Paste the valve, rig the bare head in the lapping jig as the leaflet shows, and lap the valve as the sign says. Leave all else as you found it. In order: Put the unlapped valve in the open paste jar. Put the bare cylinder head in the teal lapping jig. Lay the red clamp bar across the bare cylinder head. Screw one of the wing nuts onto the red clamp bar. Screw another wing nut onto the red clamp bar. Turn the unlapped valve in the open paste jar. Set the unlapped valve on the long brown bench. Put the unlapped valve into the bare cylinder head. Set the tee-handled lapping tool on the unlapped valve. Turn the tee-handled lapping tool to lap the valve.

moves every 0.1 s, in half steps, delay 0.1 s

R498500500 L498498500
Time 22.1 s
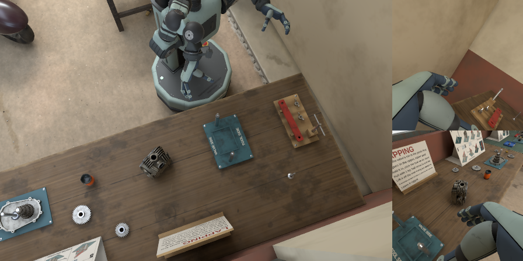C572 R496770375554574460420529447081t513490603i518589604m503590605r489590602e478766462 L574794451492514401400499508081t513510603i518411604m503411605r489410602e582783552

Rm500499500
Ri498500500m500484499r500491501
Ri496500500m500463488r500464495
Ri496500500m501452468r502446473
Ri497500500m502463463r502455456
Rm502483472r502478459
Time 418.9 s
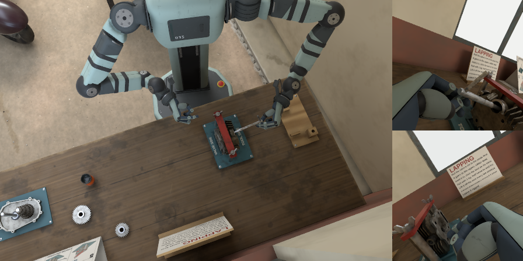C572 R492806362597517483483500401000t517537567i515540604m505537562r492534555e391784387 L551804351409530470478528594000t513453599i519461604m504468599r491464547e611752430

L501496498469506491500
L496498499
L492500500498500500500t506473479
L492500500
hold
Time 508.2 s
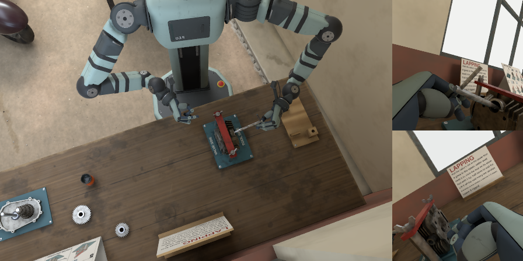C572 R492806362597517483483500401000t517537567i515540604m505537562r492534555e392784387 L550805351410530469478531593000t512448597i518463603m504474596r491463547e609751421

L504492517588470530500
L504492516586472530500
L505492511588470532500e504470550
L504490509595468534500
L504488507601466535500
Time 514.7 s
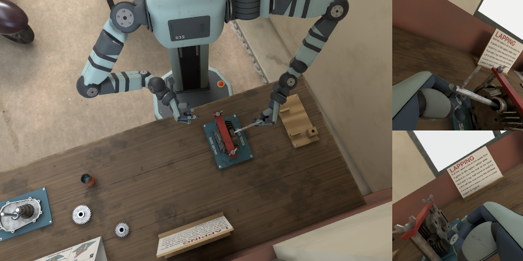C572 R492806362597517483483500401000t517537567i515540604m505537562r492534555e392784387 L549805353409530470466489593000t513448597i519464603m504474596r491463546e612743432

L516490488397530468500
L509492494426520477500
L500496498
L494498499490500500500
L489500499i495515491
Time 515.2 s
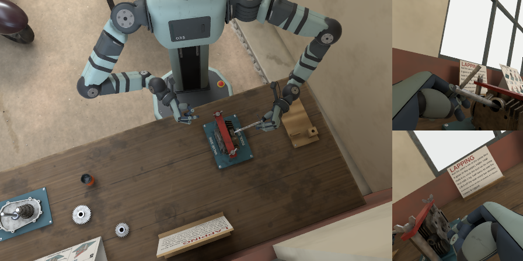C572 R493806362597517484483500401000t517537567i515540604m505537562r492534555e392784386 L550805350410530469482540590000t512448597i518464603m504474596r491463546e608752420

L489500499
hold
L494498501
hold
hold
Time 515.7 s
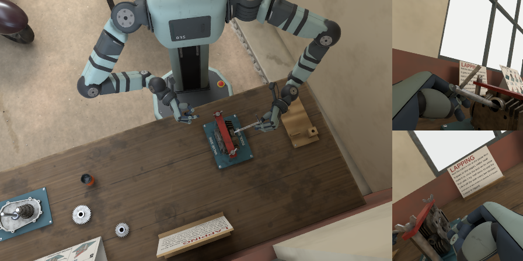C572 R493806362597517483483500401000t517537567i515540604m505537562r492534555e392784387 L549805350410529468482541589000t513448597i519463603m504474596r491463546e608753418

hold
L503496505
L510492508
L514492507
L512492507507500502500
L511492510536488514500
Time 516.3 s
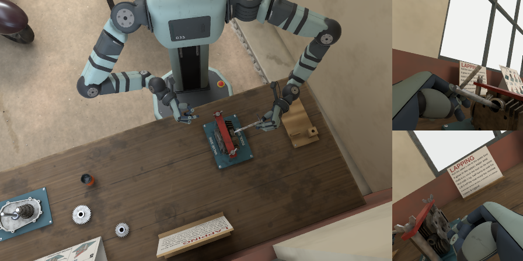C572 R492806362597517483483500401000t517537567i515540604m505537562r492534555e392784387 L550805350410530469482539590000t513448597i519463603m504474596r491463546e608752420

L506490515570476524500
L504490517586470530500
Re501498498 L504492516586470532500e517462586
Re496498501 L503492512586470532500
L502490510593470533500
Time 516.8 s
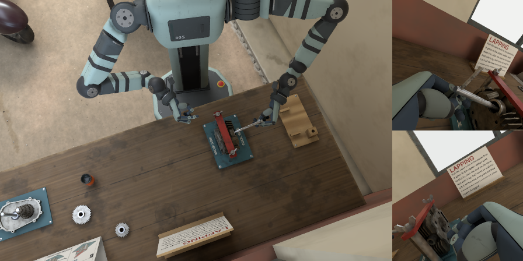C572 R492806363597517483483500401000t517537567i515540604m505537562r492534555e392784387 L549804353410530469462475589000t513448597i519463603m504474596r491463546e613742434

L504488509597468534500
L506488507601466535500
L507488504605464534500
L508488500609462533500
L510486500611462534500
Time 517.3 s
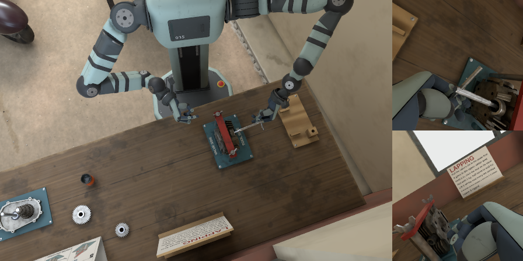C572 R492806362597517483483500401000t517537567i515540604m505537562r492534555e392784387 L547801355409529471466407513000t513448597i519463603m504474596r491463546e607722425

L512486497612462536500
L513488495612462536500
L513492495612462536500
L515494492614462536500
L515494492614462536500
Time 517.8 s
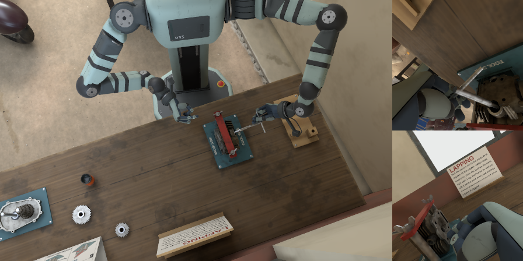C572 R492806362597517483483500401000t517537567i515540604m505537562r492534555e391784387 L546798354409529471501430429000t512449597i519464603m504474596r491463547e600721410

L515494494611462534500
L511496503551482514500
L508496517464508488500
L505500528408526469500
L507506529392532463500t507480485
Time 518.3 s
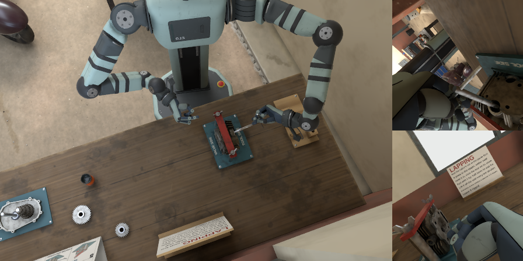C572 R492806362597517483483500401000t517537567i515540604m505537562r492534555e391784387 L546797353409529470516458411000t513448597i519464603m504474596r491463547e599731404

L512514524390534461500
L515518519390536461500e526470570
L518520514389536459500
L519522512389534459500
L520522507390532461500
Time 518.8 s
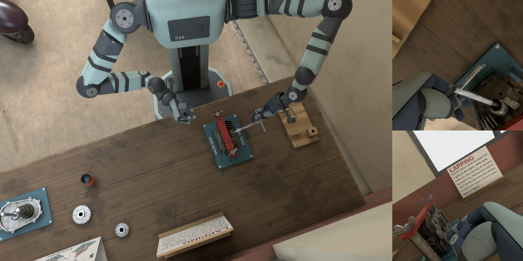C572 R492806362597517484483500401000t517537567i515540604m505537562r492534555e391784387 L546801356409529470470405499000t513448597i519464603m504474596r491463547e606721424

L521520501392532463500
L522518497394530464500
L521516493399530465500
L520512491403528466500
L522508488407524467500
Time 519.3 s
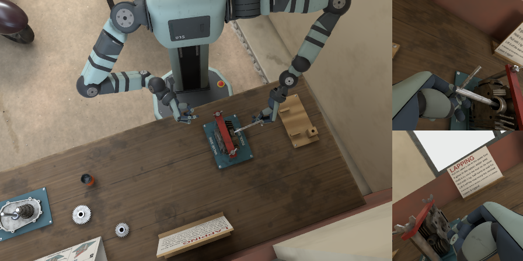C572 R492806363597517483483500401000t517537567i515540604m505537562r492534555e391784387 L548805355409529471460455580000t513448597i519463603m504474596r491463546e613739437

L521506486410524471500
L519500487404526470500
L517492487395530468500
L514488497444514483500
L508488508521490509500
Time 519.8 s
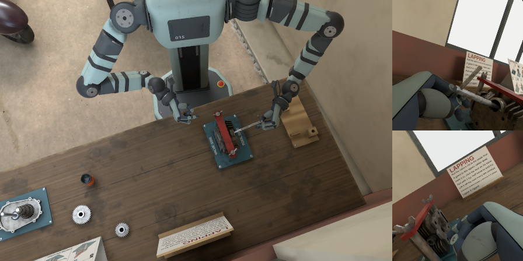C572 R492806362597517483483500401000t517537567i515540604m505537562r492534555e391784387 L550805351409530470479530593000t513448597i519463603m504474596r491463546e610749423

L506488515570472526500
L505490519586470530500
L504492516586470532500e511470578
L504492509591470533500e506468548
L504490507595468534500
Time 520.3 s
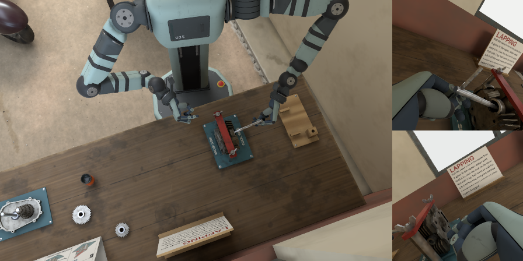C572 R492806363597517484483500401000t517537567i515540604m505537562r492534555e391784387 L549804354409529470460464584000t513449597i519463603m504474596r491463546e613741436

L506488507601466533500
L505488505605464532500
L509486502607462533500
L508486500610462535500
L510486498612462536500
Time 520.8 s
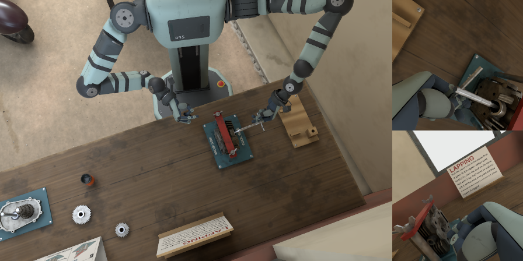C572 R492806362597517483483500401000t517537567i515540604m505537562r492534555e391784387 L547801355409529470467406509000t513449597i519463603m504474596r491463546e607723426

L511488495614462536500
L513490495614462536500
L515492492614462536500
L515494492614462536500
L515494492614462536500
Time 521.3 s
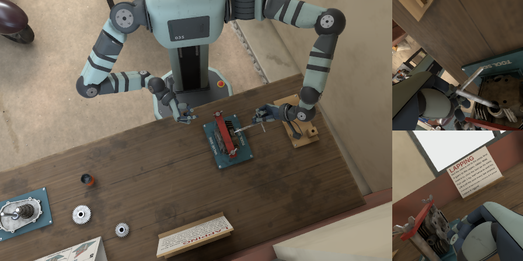C572 R492806362597517483483500401000t517537567i515540604m505537562r492534555e391784387 L546798353409529471507441420000t512449597i519464603m504474596r491463547e599723407

L514496497594468528500
L515498502551480516500
hold
hold
hold
